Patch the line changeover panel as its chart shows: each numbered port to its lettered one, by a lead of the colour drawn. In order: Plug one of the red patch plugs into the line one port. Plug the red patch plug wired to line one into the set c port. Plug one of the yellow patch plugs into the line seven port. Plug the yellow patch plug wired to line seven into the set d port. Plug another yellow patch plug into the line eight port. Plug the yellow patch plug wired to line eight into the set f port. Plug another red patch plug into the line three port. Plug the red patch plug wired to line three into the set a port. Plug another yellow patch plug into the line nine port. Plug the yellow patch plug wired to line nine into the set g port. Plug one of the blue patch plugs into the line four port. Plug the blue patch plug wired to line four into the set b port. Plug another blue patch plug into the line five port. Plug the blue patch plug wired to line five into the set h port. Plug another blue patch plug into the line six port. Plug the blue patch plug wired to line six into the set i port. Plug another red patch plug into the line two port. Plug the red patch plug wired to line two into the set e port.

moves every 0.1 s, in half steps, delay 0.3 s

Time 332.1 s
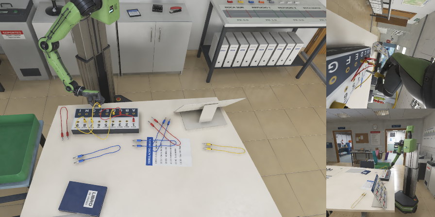C551 R421801490552539424585489552002t519534606i518557608m506545561r490544555e347723541

R501500499500500500500
hold
hold
hold
hold
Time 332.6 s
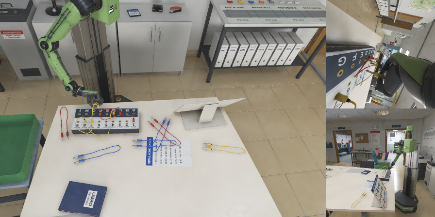C551 R420802490551537422584496554002t519534606i518557608m506545562r490543555e347723542

R501510501500504503500
R501522501500508508500
R504532502500510511500
R504536502500510511500
R501532501501510507500
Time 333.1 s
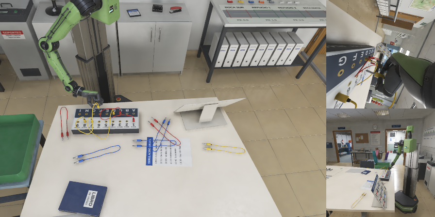C551 R420803490550537422585496553002t518534606i518557608m506545562r490543555e347723542

R501524501
R500514500501504501500
R500504500
R500500500500500500500
hold
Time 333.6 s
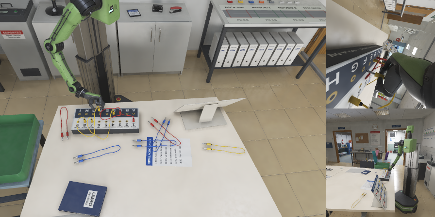C551 R420811490541541418589503546002t518534606i518557608m506545562r490543555e352728546

hold
hold
hold
R501502501499500501500
R501506501497500503500
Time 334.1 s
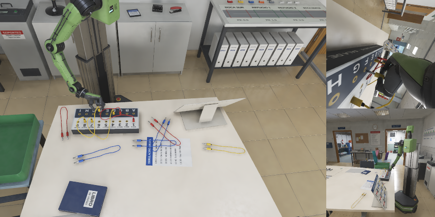C551 R420812490540541418589503545002t518534606i518557608m506545562r490543555e352728546

R501508501
R501510501499502501500
R500508500
R500506500500502500500
hold
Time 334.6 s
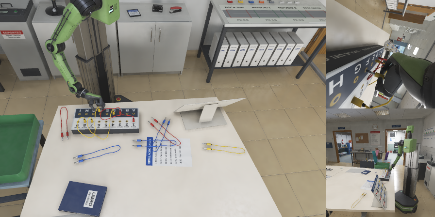C551 R420813490540540417589504545002t518534606i518557608m506545562r490543555e353729546

hold
hold
hold
hold
R499504501
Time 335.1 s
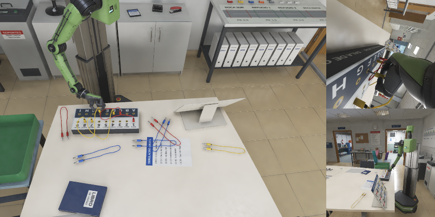C551 R420815490539540417590504544002t519534606i518557608m506545562r490543555e355730547

R497508500
R499512499500502500500
R500516500500504500500t500512494i502489494
R499520501t501514492i503487492
R497522500500504503500t501517491i503484491
R499522499501504501500t502519490i504483489
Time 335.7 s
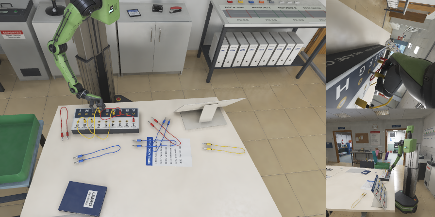C551 R420816490538540416590504543002t519534606i518557608m506545562r490543555e356731547

R497524500501504501500t502520489i504481488
R497524497500504503500t504521488i504480487
R497522497
R499520499
R499516499501502501500
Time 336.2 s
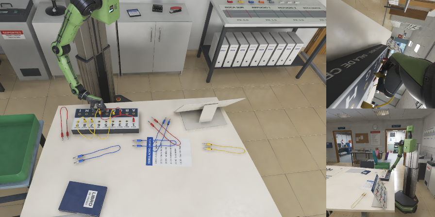C551 R420820490535540415592504540001t516535605i518557608m506545562r490543555e360734547

hold
hold
Rt505518490i504482488m500500501r500500501
Rt504508497i502492494m500499505r500498505
Rt503497501i500505499m500498510r500499507
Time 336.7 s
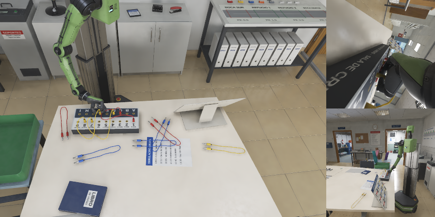C551 R420822490535539415592504539001t515535605i519557608m506545562r490543555e363735547

R497510497t502493501i499509500m500500508r500498508
R500504497t502491502i498510501m500500506r500499506
Ri498509501r500499504
R503498500t500498500i498508501
R504494499m499500503
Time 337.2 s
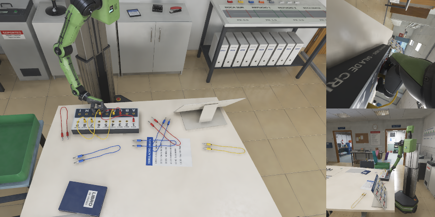C551 R420823490534540415592504539005t517532606i519560606m507543571r490541562e363735547

R503480497500496500500i500500501m499500503
R499464499503494500500i500497500
R491438508506488500500
R488416517506482500500m500500499
R487410524507478499500i500498500
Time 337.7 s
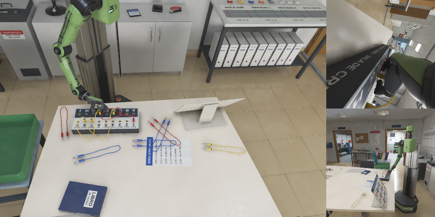C551 R420821490535540415592505540015t517527606i517570608m506544575r490540566e361734547

R488416525506476497500
R492434521504478496500
R495454515503482497500
R497476508501490499500
hold
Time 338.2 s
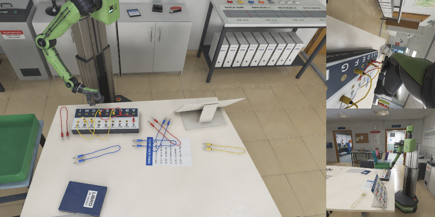C551 R418801495548545425584502555013t517527606i517567608m506543574r490540566e342717542

hold
hold
R504492513489496497500
R508482529476490498500
R507474543462486500500
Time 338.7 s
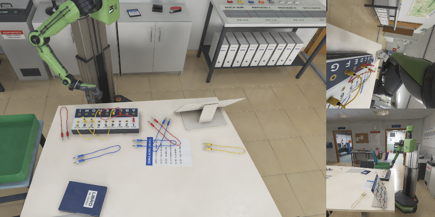C551 R417795497555546430579500561013t517527606i517567608m506543574r490540566e338711538

R501472548450484505500
R487482553447484517500
R467500556448486529500
R446522553453488544500
R431544549461488555500
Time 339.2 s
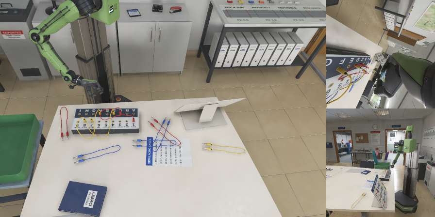C551 R419789505562526426573518566013t517527606i517567608m506543574r490540566e336710545

R425558537471486563500
R424566524478486567500
R420566512486484570500
R415562506493486572500
R408550501499486572500
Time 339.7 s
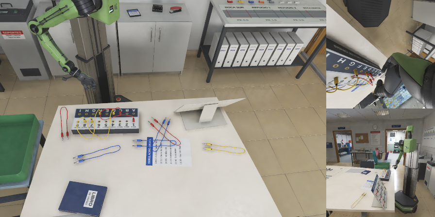C551 R404797519562523425544569557013t517527606i517567608m506543574r490540566e332704559

R404540500502486572500
R400526498503486571500
R398512497506488571500
R397496495509490571500
R397482495510490572500
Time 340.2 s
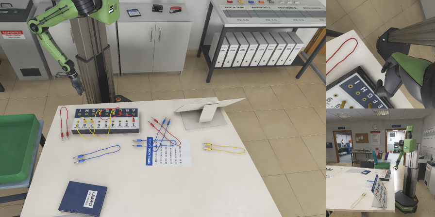C551 R379814521546556431482582554013t517527606i517567608m506543574r490540566e332704560

R398464497512492574500
R401450497512494571500
R404434500513494570500
R408424504515496568500
R421422506515498560500
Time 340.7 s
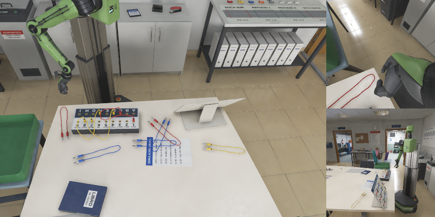C551 R349812521506580441430546555013t517527606i517567608m506543574r490540566e331704555

R438428507513498551500
R453442506509500538500
R470458503505500526500
R484476501502500514500
hold
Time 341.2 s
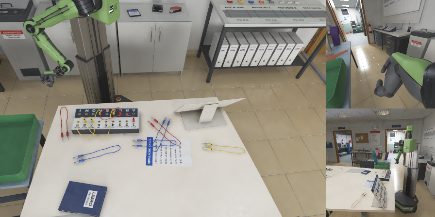C551 R324793523461579452416491554013t517527606i517567608m506543574r490540566e329701551

hold
hold
hold
B500500501
B500500507
B500500520
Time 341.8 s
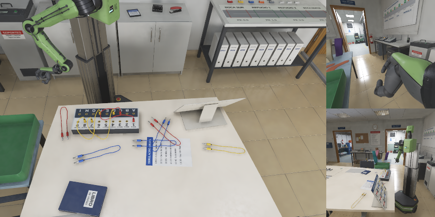C551 R320787524452575454418480553013t517527606i517567608m506543574r490540566e329699550

R501500499 B500500535
B500500547
R504500499 B500500557
B500500565
B500500571
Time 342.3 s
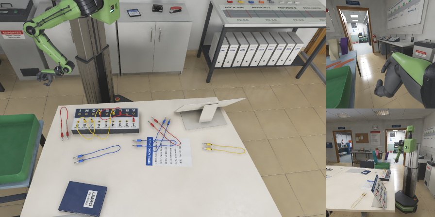C551 R326787517455574450414480547013t517527606i517567608m506543574r490540566e332699546

B500500573
B500500572
B501500568
B501500561
B500500553
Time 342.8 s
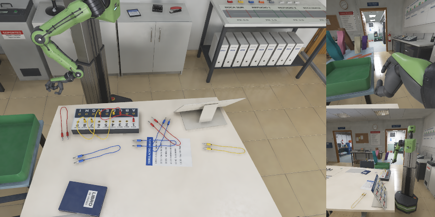C551 R350787497469575441405480523013t517527606i517567608m506543574r490540566e347700527

B500500542
B501500528
R497500500 B501500514
R497500500 B496500507
B486500511
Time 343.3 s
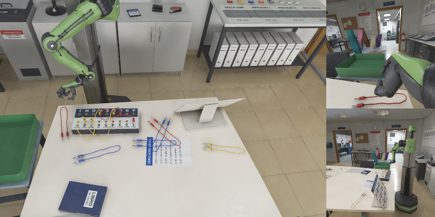C551 R372787487482574436402480504013t517527606i517567608m506543574r490540566e365700515

B473499521
R494500500 B461499531
B451498537
B444498545
B439498549
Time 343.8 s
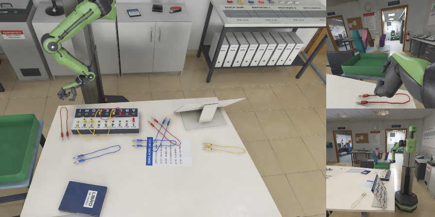C551 R372787484486574435402479497013t517527606i517567608m506543574r490540566e364700512

R501500499 B439497551
B442497551
B447498544
B455499536
B467499529
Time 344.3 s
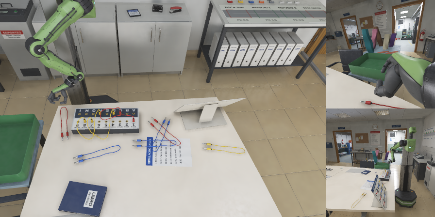C551 R361787475499574433404480479013t517527606i517567608m506543574r490540566e350700502

B480499519
R503498503 B492500507
hold
hold
hold
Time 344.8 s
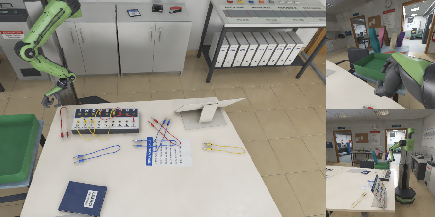C551 R356787469506575434407480469013t517527606i517567608m506543574r490540566e341700493

hold
R497502500 B500500500
R499516501497506497500
R497534503495512494500
R482552498502510493500
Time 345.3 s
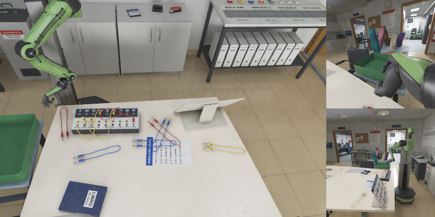C551 R356787470506575434407480469013t517527606i517567608m506543574r490540566e341699493

R468562492514502492500
R475558491523492489500
R492546494527486488500
R510532499523486489500
R520522503519488491500
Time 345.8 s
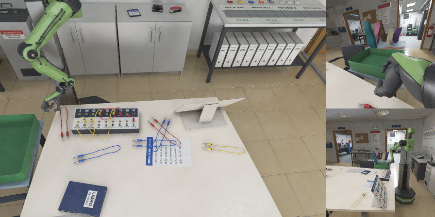C551 R352799468507577437405487473013t517527606i517567608m506543574r490540566e340705497

R514510503510492493500
hold
R500500500
hold
hold
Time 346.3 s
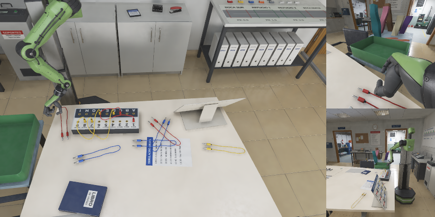C551 R354806469519585451407500463013t517527606i517567608m506543574r490540566e339702496

R501508501e500510500
R501524501e500526500
R500540500e500540500
R500550500e500548503
R499556501e500554506
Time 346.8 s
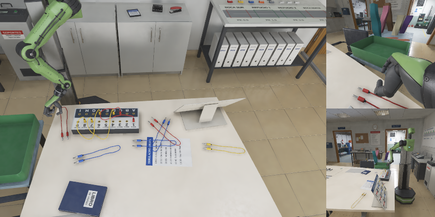C551 R355808469519585452407500463013t517527606i517567608m506543574r490540566e339703496

R499554501e500552506
R499546501e500546503
R499540501e499540499
R499528501e497530494
R499512501
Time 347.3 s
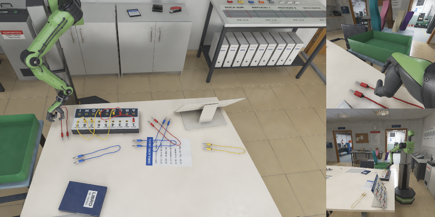C551 R355822468519585452407500463013t517527606i517567608m506543574r490540566e340716497

R500502500
hold
hold
hold
R506514492
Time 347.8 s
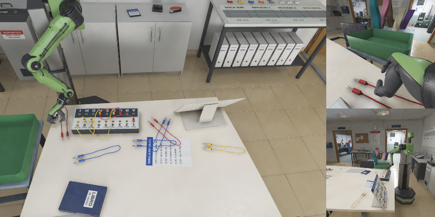C551 R354827469519585451407500463013t517527606i517567608m506543574r490540566e339722496

R512526483497502500500
R518532475496502498500
R521536472
R518534475499500499500
R513528479
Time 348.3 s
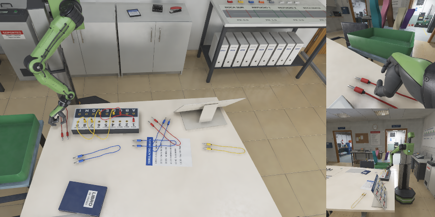C551 R356830466519585450407500463013t517527606i517567608m506543574r490540566e341725497

R509524483
R506520486
R505512485497500500500
R508506482
R508502479497498500500
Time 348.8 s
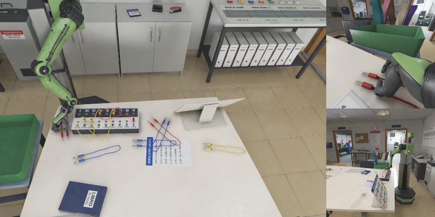C551 R360839460520584449407500463013t517527606i517567608m506543574r490540566e347733499

R508502482
R506506486
R503510492
R500508497t500501501
hold
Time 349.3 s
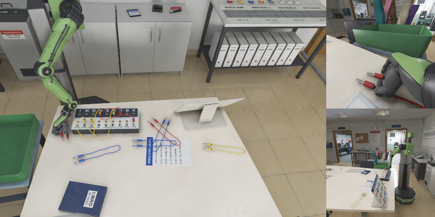C551 R362840455521583448407500462013t517527606i517567608m506543574r490540566e350735499

hold
hold
Rt499500500
Rt500504500i501495500
Rt500505500
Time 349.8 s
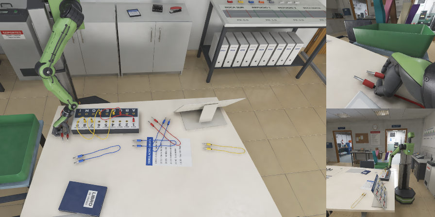C551 R362841454521583448407500462013t518527607i517567608m506543574r490540566e351736499

Ri501495500
Ri500495500
Ri500495500
Rt499502500i501495500
Rt499503500i501495500
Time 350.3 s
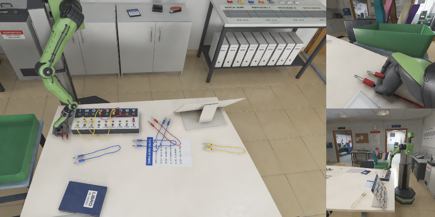C551 R362841454521583448407500462007t519531607i518562608m506543574r490540566e351737499

Rt499500499i500499499
Rt499503498i500496498m501500499r500500499
Rt499506497i501494497m501500497r500500497
hold
Rm500500497r500500497
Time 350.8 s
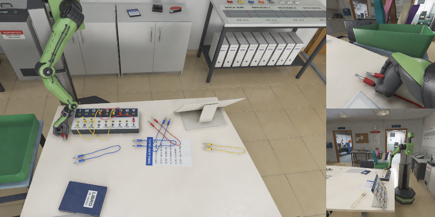C551 R362841454520583448407499462004t519532607i519558608m506543574r490540566e351737499

Rm500500497r500500497
Rm500500497
Rm500500497r501501497
R503498497t500507497i501492496m500500497
R503486497499500499500t500513493i502487492r500501498
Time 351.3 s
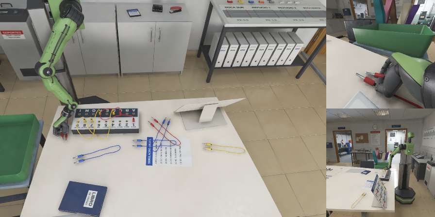C551 R362841454520583448407499462002t519533606i519557608m507543569r490540562e350737499

R502468496496498498500t501518490i503482489m500501498r500501498
R499452499493498501500t501514493i503486492m500501498r500501497
R497440500490498504500t501510496i502490495m500501497
R496428498484500509500t500511495i502489494r500501498
R494422497477504513500t501513493i503487492
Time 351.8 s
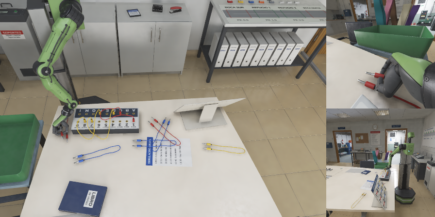C551 R362837454521582447408499462001t518534606i519556608m507544565r490542558e349734498

R499416493466510516500t501516491i503485490
R503416489456516514500t502518490i504483489
R508420479450520505500t502519488i504482487
R511426471445520494500t503521487i505480486
R511438462445518480500i505480486
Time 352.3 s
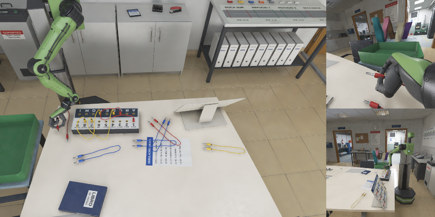C551 R361816452510570429407481468002t518534606i519556608m507545563r490543556e348725492

R513448455449512469500
R516452447452506466500t502519489i504482488
R519450438454502469500t501515492i503485491m500501499
R525448427464498488500t501510495i502489494r499501499
R531444419477496511500i502490494
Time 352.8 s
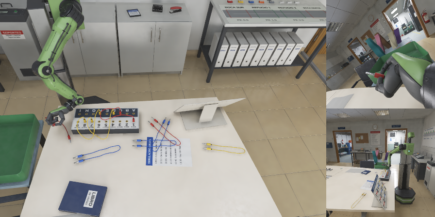C551 R363797442504528404401487492001t518534606i519556608m507545563r490543556e354727489

R534440419488496528500
R535438420493498537500r500499501
R538434423494502541500t501512494i502488493
R542430428497504544500t501511494i502489493
R547428434499506542500t501513493i501487492m500500501
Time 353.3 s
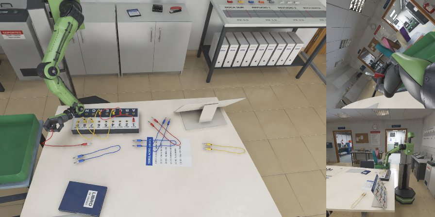C551 R371781421507504400402482493002t518534606i519557608m507546562r489544555e364723483

R551428438499508540500t502513493
R558428445497508535500t502510495i502490495
R565428453498504530500
R573432461494498517500
R577436468491492505500
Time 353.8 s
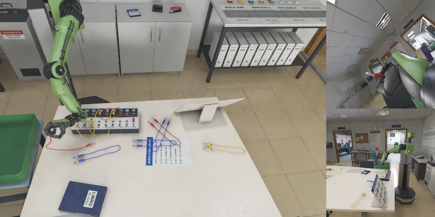C551 R383762401500503400416445498002t517534607i519556608m507546563r489543556e376718478

R581438476492488500500
R584440481492486497500
R587442484492486494500
R588442489492486494500
R589444493495486494500
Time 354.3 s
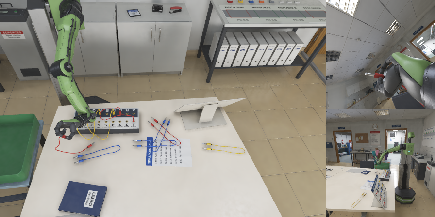C551 R405744392505497400422437498002t518534607i520556608m507546563r489543556e388711475

R589446493496486493500
R590444487499484490500
R587442479500482489500
R583440472503482489500
R579440467505480490500t502512494i500489494
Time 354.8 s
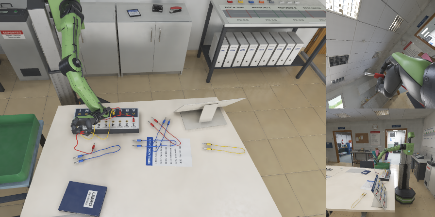C551 R430728389518491402419442491002t518534607i520556608m507546563r489543556e401704474

R576436464507478490500t503514492i501487492
R573432461507478490500t503516491i502486491
R572426460509476492500t503518489i504484490
R571420458509472492500t503520488i504482489
R565414464509472492500t503521487i504481487
